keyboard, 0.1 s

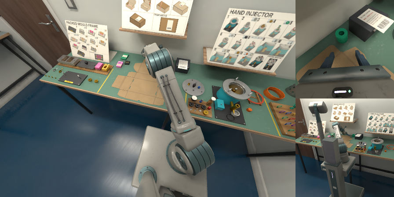R 125 573 733, 58 71 40, 57 0 -82, 68. Base. Camera 635, 0 85 53, 100 0 0

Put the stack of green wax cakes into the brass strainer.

> d5 f2 w5
